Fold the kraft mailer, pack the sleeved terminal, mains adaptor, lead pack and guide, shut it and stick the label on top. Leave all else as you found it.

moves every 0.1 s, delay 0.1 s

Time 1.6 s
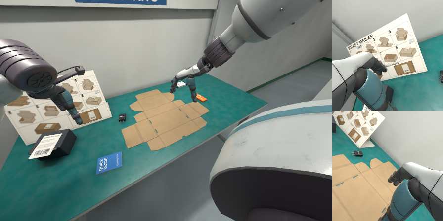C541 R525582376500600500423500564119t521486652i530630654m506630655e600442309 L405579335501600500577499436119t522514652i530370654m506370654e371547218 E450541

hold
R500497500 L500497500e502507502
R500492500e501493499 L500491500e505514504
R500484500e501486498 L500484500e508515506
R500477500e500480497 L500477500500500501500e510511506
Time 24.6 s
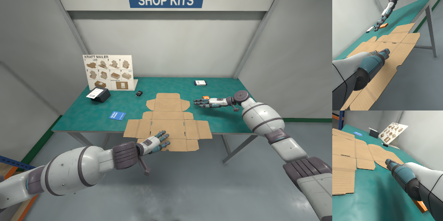C548 R585665393471596498420477555034t573628591i537674624m506690626e633613270 L488661310505600503445505416035t573372592i537323620m506311625e360608254 E500548

R515509532507488506500i500499500 L513509481505510498500
R512512528505489505500 L510510486504508498500
R503521522504492503500 L505517492
R495528515503494502500i501506493 L501521498
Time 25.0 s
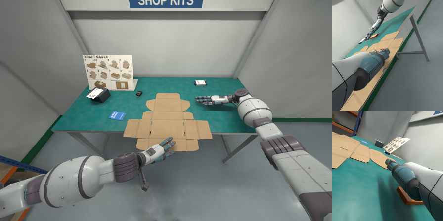C548 R589671407459591501415462536032t573628591i536670628m506690626e615607296 L493666303508599510434512426035t573372592i537323620m507311625e359611248 E500548

R495521507 L500515500e500501499
Le499498502
Lm500501501
Ri500499500 Lm500500501
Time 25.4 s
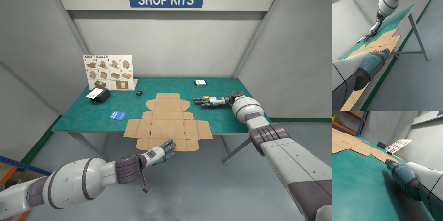C548 R587676408459591501414461533034t573628591i537675623m506690626e609604302 L494669302508599509435512425035t573372592i537323620m507311625e360611248 E500548

hold
hold
Ri501506493
R500501500 L500500501m500499499
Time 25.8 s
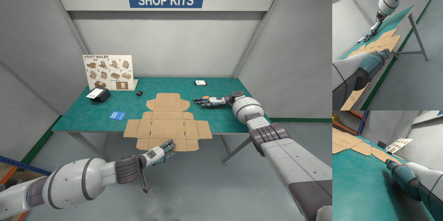C548 R588676408459591500414461534032t573628591i537672627m506690626e609604302 L493669302508599509435512425035t573372592i537323620m507310626e360611248 E500548

hold
Ri500499500 Lm500501500
Ri500499500
hold
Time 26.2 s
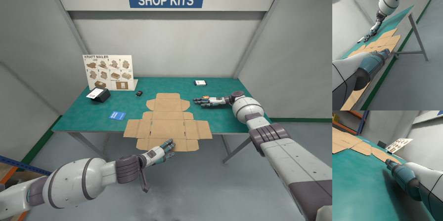C548 R587677408459591500414461534033t573628591i537673625m506690626e609604302 L493669303508599509435512425035t573372592i537323620m507310626e360611248 E500548

Ri501506493 L500504500
R500500499i501507492 L500511500
Ri501506493 L500515500m500501502
R500501498i500500499 L500516500
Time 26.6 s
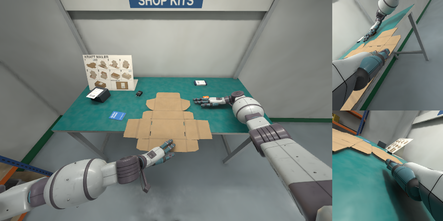C548 R587677408459591500414462534034t573628591i538675622m506690626e609604302 L493672303508599510435513425035t573372592i537323620m507310624e360612248 E500548

R485500499i500500499 L500512500m499501502
R464501500i500500499e499515488
R447500501i500504494e494518488
R443500501e491518490
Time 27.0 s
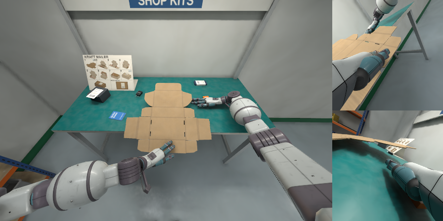C548 R578677408460592500414462534033t573628591i537672626m506690626e609608299 L493676303508599510435513425036t573372592i537323620m506309625e360613246 E500548

R443500501
R445501501 Lm501501502
R458500501 L506495504501498499500
R480500500 L514488510504494496500m501502502
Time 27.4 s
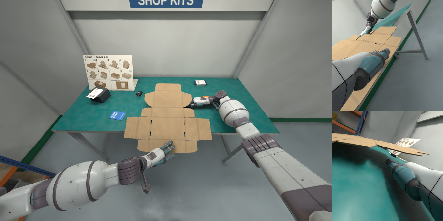C548 R555677409460592500414462534034t573628591i537674624m506690626e604615296 L493676303508599510435513425036t573372592i537323620m506310625e361613246 E500548

Ri500499500 L522487520507491494500m500504503
R502500500i501504495 L525491531509491494500m500500499
Ri501505493 L527496539510492495500e531529505
Ri501506491 L527498544510492494500e534528507
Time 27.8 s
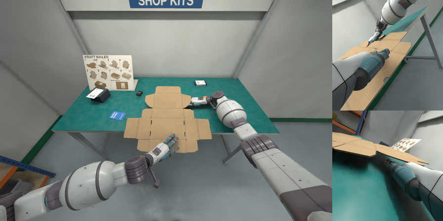C548 R552677409460591501414462534033t573628591i537673625m506690626e602616295 L503671313515597521445526420034t573372592i537323620m507312627e368622245 E500548

Ri501505493 L523504539508493495500e530524505
Ri501504493 L515512529506496497500
Ri501504493 L508519519504498498500
Ri500504493 L502523513
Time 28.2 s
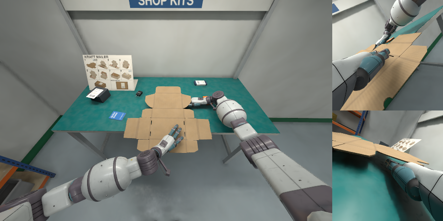C548 R552677409459591501414462534035t573628591i538676622m506690626e602616295 L511674328518593531454536419035t573372592i537323620m507311626e380631248 E500548

Ri500503493 L500518508
L499510505m499502503
Ri500500497 Lm498502503
Ri500501496 L499505502m498504505
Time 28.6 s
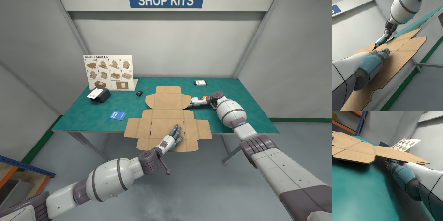C548 R553677409460591501414462534036t573628591i538678616m506690626e603616296 L512679331520592535455540420038t573372592i538322618m508307622e383634246 E500548

Ri500500498 Lm498505506
Li499502503m498505507
Ri500501500 Lm497506507
Ri500500501 Li499503503m497507508
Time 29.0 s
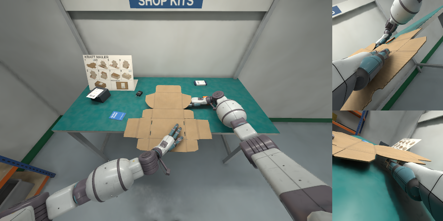C548 R553677409460591501414462534036t573628591i538678615m506690626e602616296 L512679331520591535455541421038t573372592i538321618m507307622e383634245 E500548

Ri500500502 Lm497507508
Li500502502m497506507
R499499500i500500502 Li500502503m497507507
R492494497501498500500
